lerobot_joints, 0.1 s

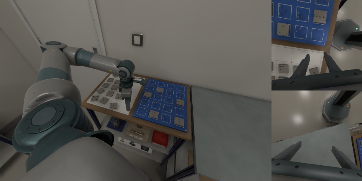R joints -31 135 29 114 123 -67 40, 519 -344 251, 0 0 -100, 0 100 0, 128. L joints 91 78 -101 141 -98 83 15, 373 368 62, 0 -1 -100, -75 -67 0, 58. Torso joints 733. Base. Head 44 44. Camera 113 57 582, 51 49 -70, 69 -72 0
{"right_j1.pos": -30.8, "right_j2.pos": 135.3, "right_j3.pos": 29.0, "right_j4.pos": 113.7, "right_j5.pos": 122.7, "right_j6.pos": -67.2, "right_j7.pos": 40.4, "right_grip.pos": 100, "left_j1.pos": 91.3, "left_j2.pos": 78.1, "left_j3.pos": -101.2, "left_j4.pos": 140.8, "left_j5.pos": -97.5, "left_j6.pos": 83.2, "left_j7.pos": 14.9, "left_grip.pos": 46, "t1.pos": 733.3, "forward.pos": 0.0, "left.pos": 0.0, "turn_left.pos": 0.0, "pan.pos": 43.7, "tilt.pos": 44.4}

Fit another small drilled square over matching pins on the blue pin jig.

{"right_j1.pos": -30.8, "right_j2.pos": 135.3, "right_j3.pos": 29.0, "right_j4.pos": 113.6, "right_j5.pos": 122.7, "right_j6.pos": -67.2, "right_j7.pos": 40.4, "right_grip.pos": 100, "left_j1.pos": 89.9, "left_j2.pos": 89.8, "left_j3.pos": -101.1, "left_j4.pos": 140.1, "left_j5.pos": -98.4, "left_j6.pos": 82.5, "left_j7.pos": 6.0, "left_grip.pos": 46, "t1.pos": 733.3, "forward.pos": -0.1, "left.pos": 0.1, "turn_left.pos": 0.0, "pan.pos": 43.7, "tilt.pos": 44.4}
